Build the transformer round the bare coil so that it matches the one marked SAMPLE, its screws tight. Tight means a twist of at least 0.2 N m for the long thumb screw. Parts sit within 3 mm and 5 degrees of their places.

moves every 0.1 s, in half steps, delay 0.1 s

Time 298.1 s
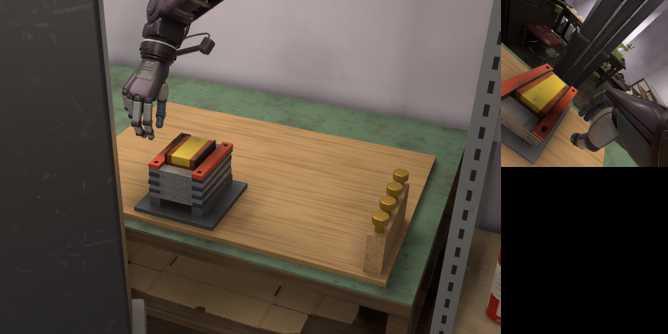C531 R461643521500600500462500407029t513519604i520560605m505560605r492534555l482533550e501559505

R498468498e513470513
R498470496e514474509
R500480498
hold
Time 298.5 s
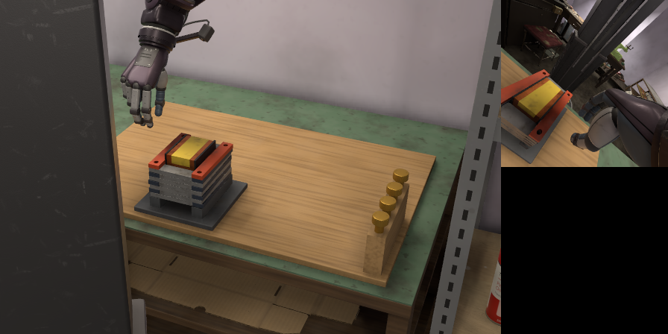C531 R461636522500600500462500407029t513519604i520560605m505560605r492534555l482533550e504554507

hold
hold
B500500499
B500500491
B500500477
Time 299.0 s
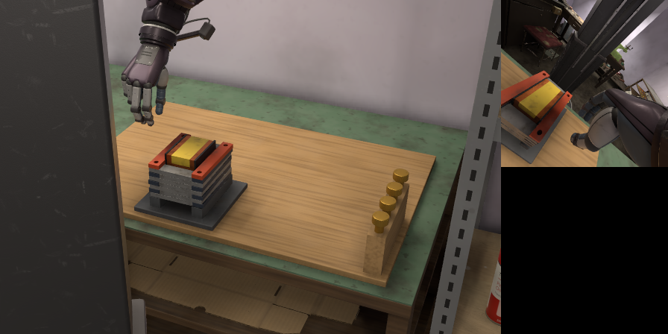C531 R462636521500600500461500408029t513519604i520560605m505560605r492534555l482533550e505553506

B500500460
B500500447
B500499436
B500499431
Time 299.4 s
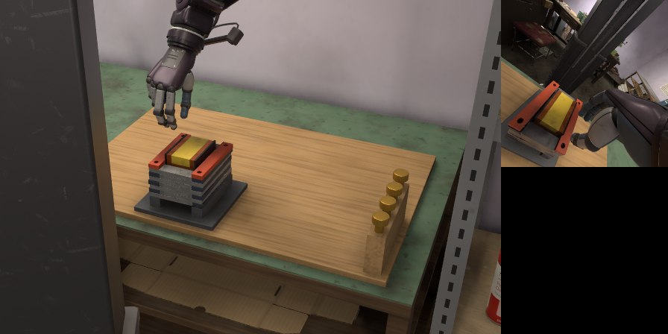C531 R475636518500600500450500413029t513519604i520560605m505560605r492534555l482533550e513553499

B500499432
B500500436
B500500445
B500500459
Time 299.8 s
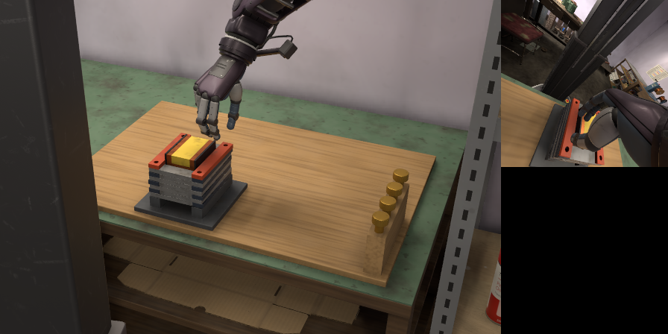C531 R496636508500600500433500426029t513519604i520560605m505560605r492534555l482533550e530553479

B500500475
hold
hold
hold
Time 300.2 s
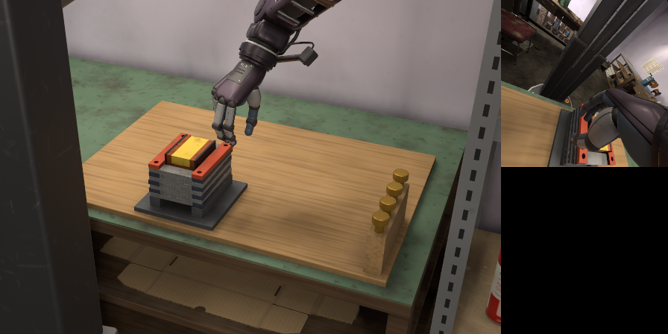C531 R499636505500600500430500429029t513519604i520560605m505560605r492534555l482533550e533553475

hold
hold
R498500498502508498500
R496500496506518494500
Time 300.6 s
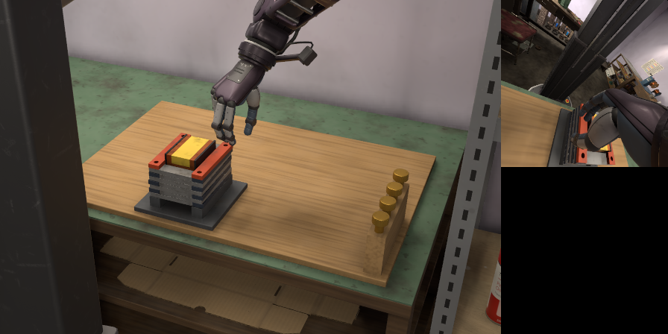C531 R499636505500600500429500429029t513519604i520560605m505560605r492534555l482533550e533553475

R494502494511532489500
R496504492511542483500
R496502492511542485500
R494500494509538486500
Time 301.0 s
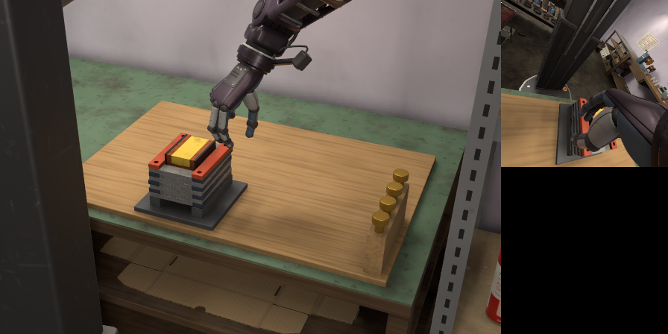C531 R499637504510599506415512449029t513519604i520560605m505560605r492534555l482533550e538552471

R494502496507536486500
R494502496505534486500e510486495
R494502496505534488500
R496502496503536488500
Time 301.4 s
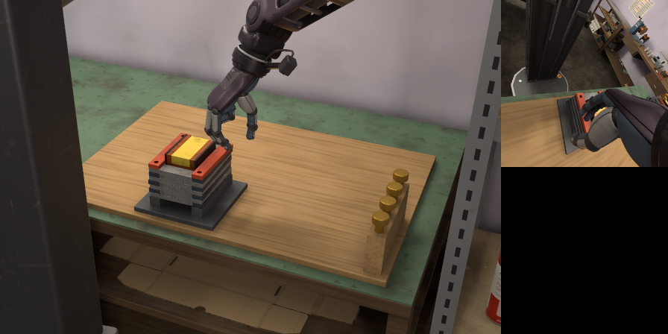C531 R499637503523597506406524476029t513519604i520560605m505560605r492534555l482533550e541549468

R496500496503536488500
R496500496503536488500
R494500496501536488500
R494500496499536490500
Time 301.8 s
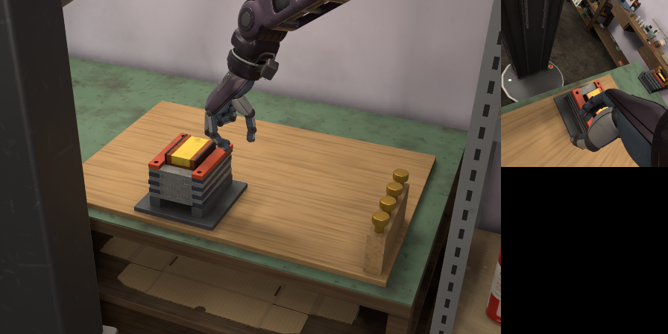C531 R499638502532595500405532502029t513519604i520560605m505560605r492534555l482533550e542548467

R496500498498536492500
R498500498498540492500
R496500496498554492500e504502492
R496500494498568494500
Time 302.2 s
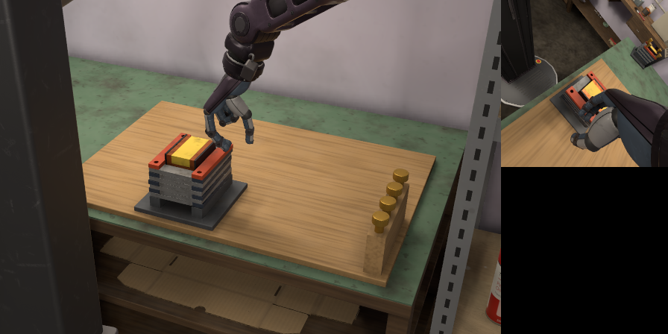C531 R498638502536593487413538531029t513519604i520560605m505560605r492534555l482533550e543549466

R498500492498574498500
R500502492500576500500
R500504492506574504500
R500504492512574507500
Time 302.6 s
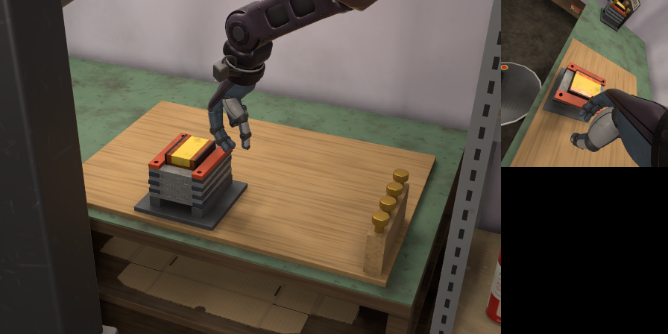C531 R498638500524593471441537572029t513519604i520560605m505560605r492534555l482533550e545553460

R499508490516574509500
R499512488520574509500
R499514488526572505500
R499514488528570502500
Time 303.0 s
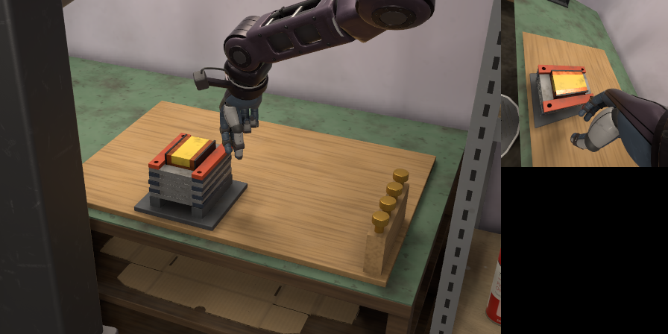C531 R498641498504597477486523596029t513519604i520560605m505560605r492534555l482533550e546560447

R497516488528566500500e483544455
R495518490528560498500
R492518496522548495500
R490518497516534495500
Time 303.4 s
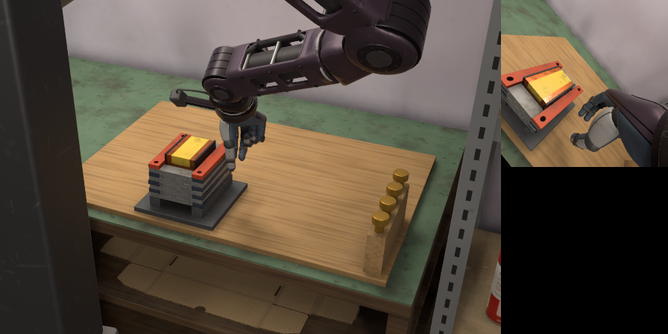C531 R498644496499600496529504596029t513519604i520560605m505560605r492534555l482533550e541569439

R490518499508520496500
R492514500504508498500
R494508500
hold
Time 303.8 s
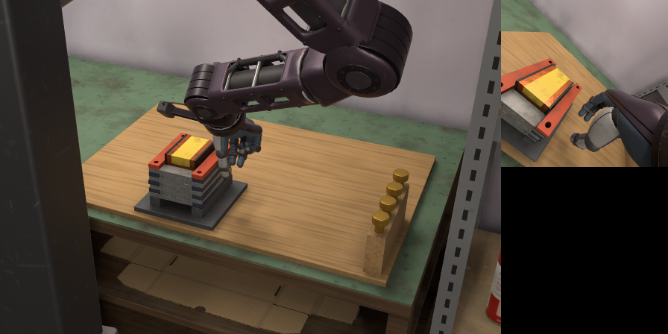C531 R496647497500600500537500593029t513519604i520560605m505560605r492534555l482533550e537573438

hold
R498500500
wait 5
R498500502
hold
R498500502
hold
hold
R494506504
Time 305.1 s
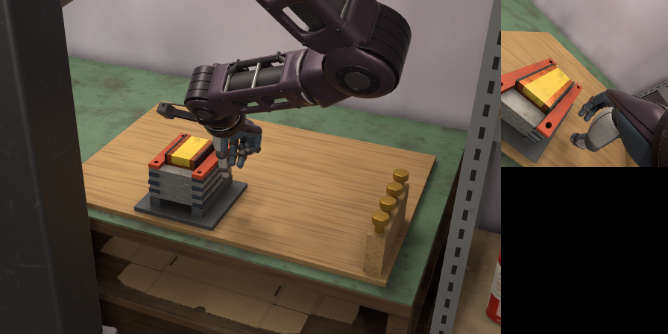C531 R496647497500600500537500593029t513519604i520560605m505560605r492534555l482533550e537574439

R488510505
R477508509498502500500
R475502511
R477500509500500500500
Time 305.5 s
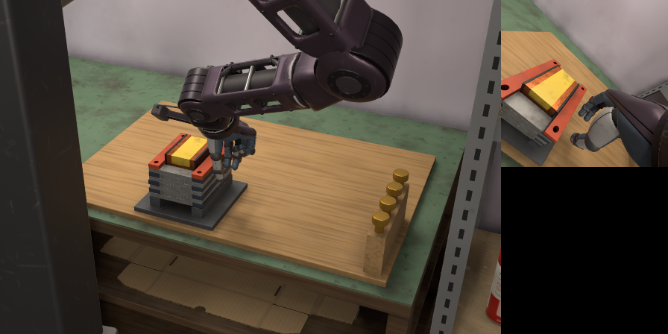C531 R493649498500600499538501593029t513519604i520560605m505560605r492534555l482533550e534576441

R484500507
hold
R496498500
R504494498i501500500
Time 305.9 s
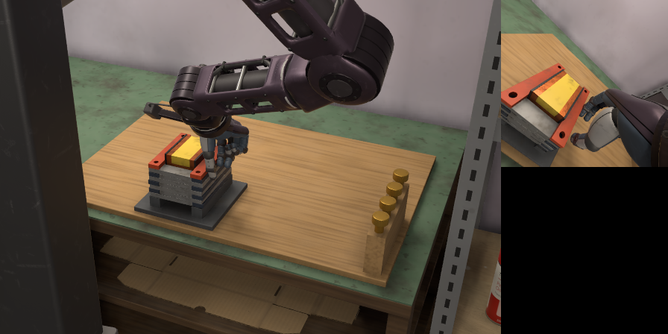C531 R491649499500600500538500593029t513519604i519560605m505560605r492534555l482533550e533577441

R512488495
R519474491
R521466491e530472494
R514474495
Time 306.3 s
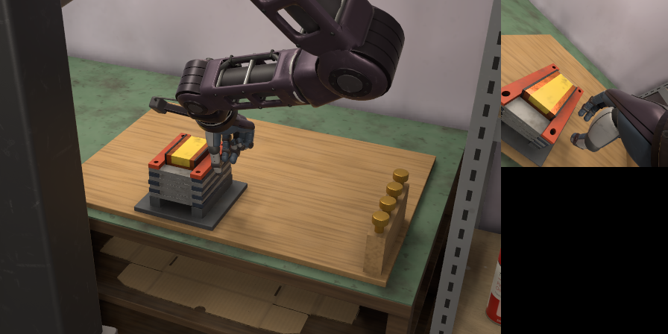C531 R495644498500600500537500593028t513519604i520560605m505560605r492534555l482533550e537573440

hold
hold
R498500500
hold
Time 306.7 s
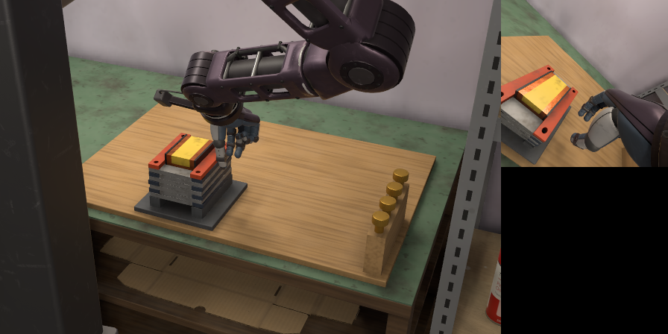C531 R495643497500600500538500593028t513519604i520560605m505560605r492534555l482533550e538572440

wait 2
Rt500499500i500501500
Rt500493501i500509501m500505501r500499504l500500501
Rt500483501i499519501m499515502r499501521l501498512
Rt500475500i498523500m499521502r497522542l499507532
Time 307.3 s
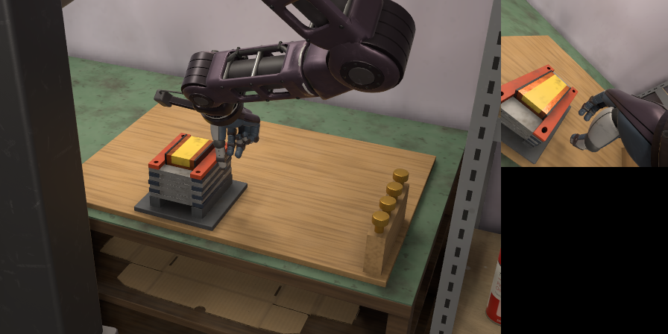C531 R496643497500600500538500593041t512513605i520568607m505565606r492532561l483532552e538572440

Rt500477498i497520498m498521500r497548542l496534540
Ri498512497m499517498r499550526l492555524
Rm499510498r500538506l494548506
Rr501515499l498526495
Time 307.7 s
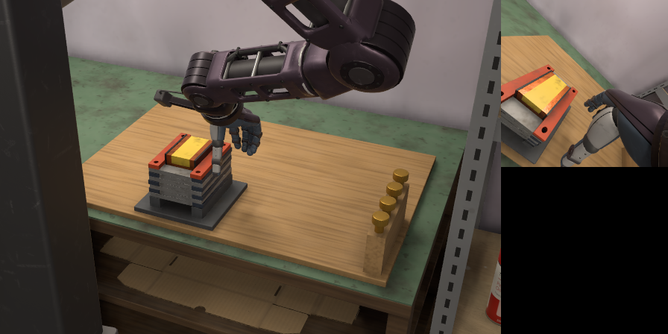C531 R496643497500600500538500593081t512491604i518587605m504586606r489578604l477571591e538572440

Rr500508499l500509496
Re497506488
Re488520469
Re479530453
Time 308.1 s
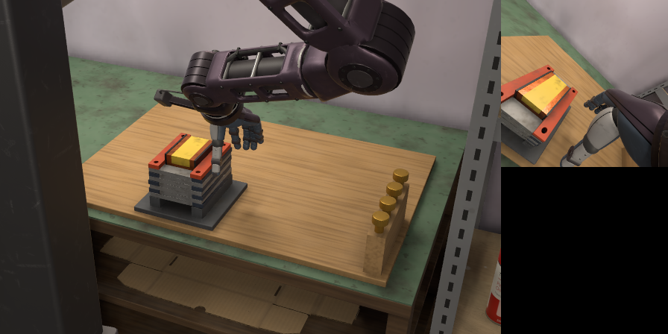C531 R496643497500600500537500593081t512490603i517586605m503589605r490589602l477586587e538573439

R496500500e471532448
Re467532448
Re463534450
Re457534449
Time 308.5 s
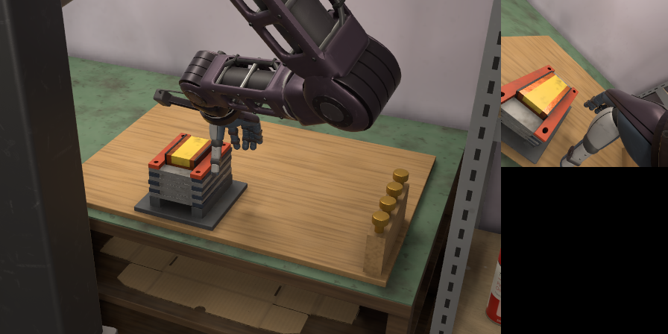C531 R495643497500600499537501593081t512490603i517586605m503589605r490590602l477586587e530581426

Re451532451
Re445532453
Re438532456
Re438528462
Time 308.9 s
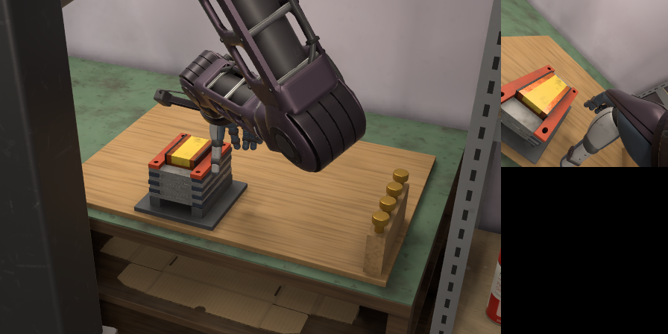C531 R496643497500600499537501593081t512490603i517586605m503589605r490590602l477586587e522586419

hold
hold
R500500502
hold
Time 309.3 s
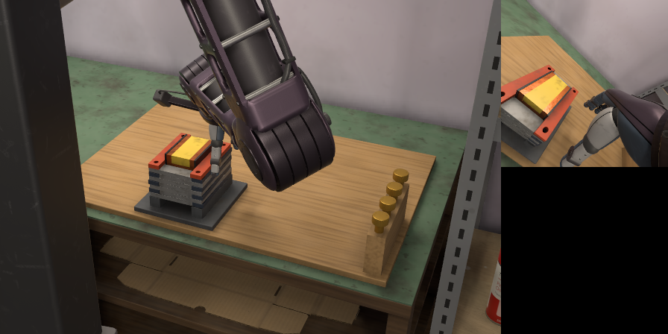C531 R495643497500600500538500593081t512490603i517586605m503589605r490590602l477586587e514590414

hold
R512498501494496502500t500514501i500491500m500489500r500490500l500491504
R532498502484490505500t500516501i500490500m500488500r500489500l500490505
R560498503473480508500m500488500r500489500l500489504
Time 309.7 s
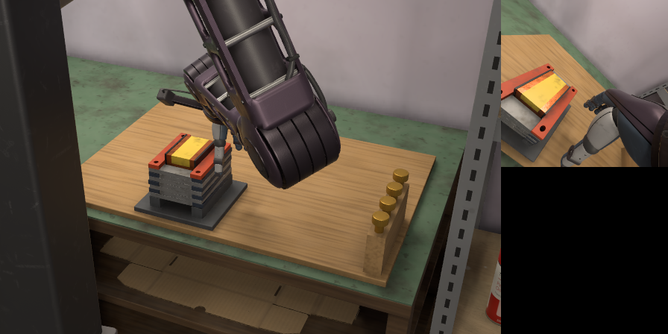C531 R497643497499600497536504593074t513496605i517581606m503584605r490585603l477581589e516589414

R584496503465472510500t500511500i500492499m500488500r500489500l500488501
R608494502461466510500t500511500i500489500m500488500r500489500l500495500
R622492499463460508500t500506500i500489500m500488500r500489500l500496500
R630488497476458503500t500505500i500495500m500495500r500495500l500497500
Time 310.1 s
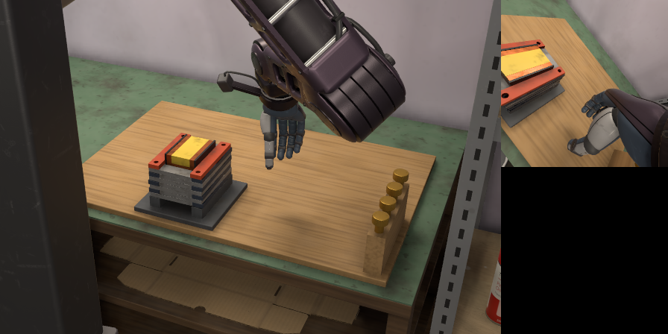C531 R520642496497595468510532594042t513512605i517567605m503567605r490569602l477569592e537575426

R626486495492458502500t500501500m500499500r500495500
R601490494508466500500t501509499i500496500m500499500l500498500
R576492494516474501500t500502500i500498500
R565494492518478503500t501510498i500493499m500495499
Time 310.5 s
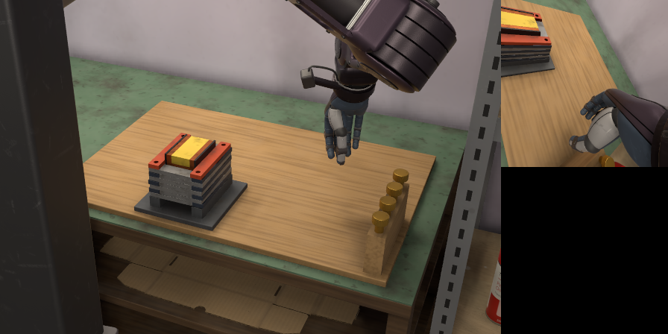C531 R543640495505595470485530594034t513518604i517563605m503565605r490564602l477566592e546565426

R560494493518480503500t500497500i500501500m500499500
R556496495520482505500
R548496495520482505500
R544496495520484505500
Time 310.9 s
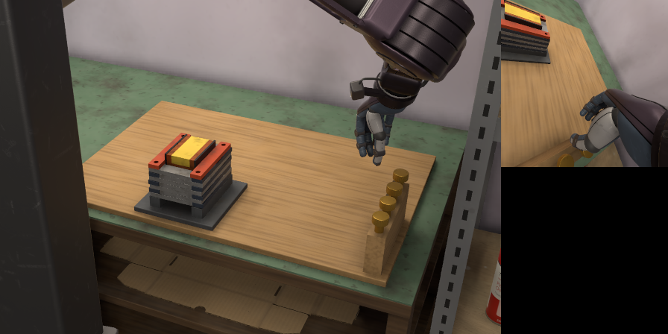C531 R556639495504599484471516594035t513516604i517563605m503563605r490564602l477566592e548561423

R544496497520486505500
R540498496520486505500
R532498496518488505500
R516498497510492503500
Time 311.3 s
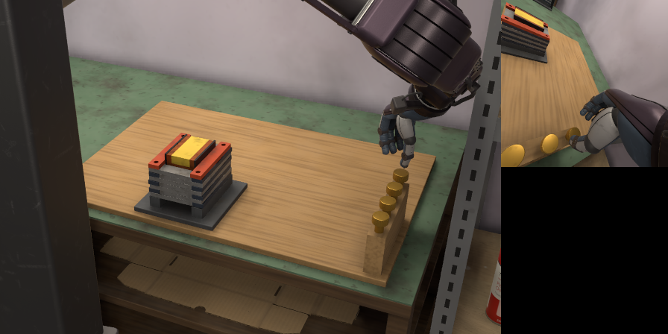C531 R565638494501600498462502592036t513515604i517564605m503563605r490564602l477566592e546564423

hold
R498498502500500500500
hold
hold
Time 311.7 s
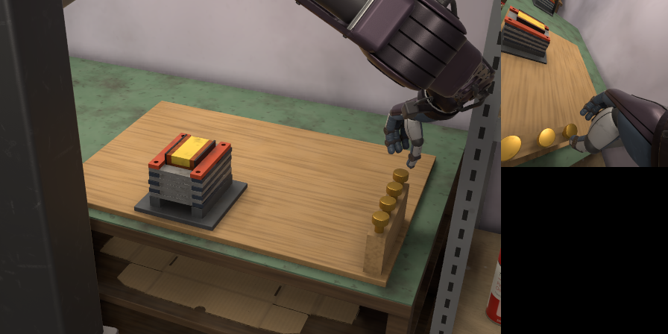C531 R565638494500600500461500592036t513515604i517564605m503563605r490564602l477566592e546564424

hold
R498508500
R496518500
R496528500
R496536502
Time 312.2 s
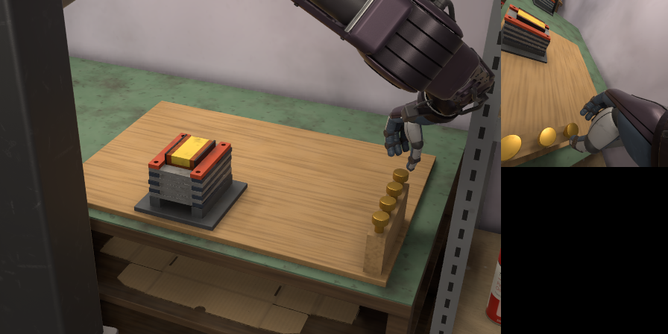C531 R565641494500600500461500592036t513515604i517564605m503563605r490564602l477566592e544566426

R498530502
R496522500
hold
R498502500
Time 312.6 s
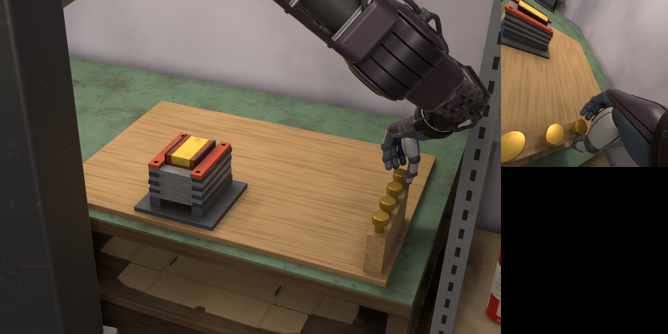C531 R565647494500600500461500592036t513515604i517564605m503563605r490564602l477566592e542570429

hold
hold
Rt500505500i500495500m500495500r500494500l500496500
hold
Ri500495500m500495500r500494500l500496500
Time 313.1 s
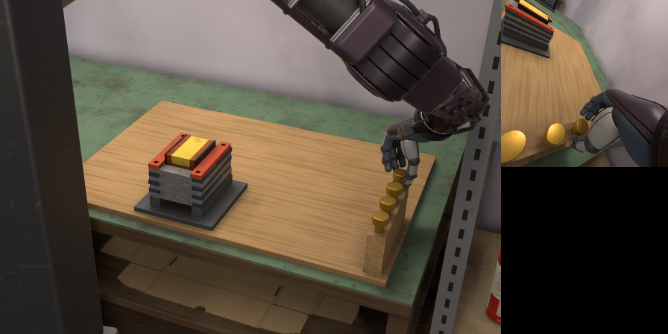C531 R565647494500600500461500592032t513517604i517562605m503561605r490562603l477564592e542570429

Rt500504500i500495500m500495500r500494500l500495500
Ri500495500m500495500r500494500
Rt500503500i500495500m500495500r500494500l500495500
Rt500504500i500494500m500495500r500494500l500495500
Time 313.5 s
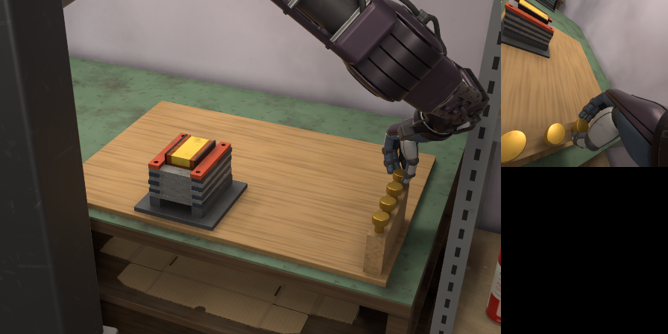C531 R565647494500600500461500592022t513521604i517555605m504555605r490554603l477559592e542570429

Rt500499500i500494500m500499500r500494500l500494500
Rt500502499i500498499m500499499r500496500l500493500
Rt500507499i500497499m500498499
Rt501511498
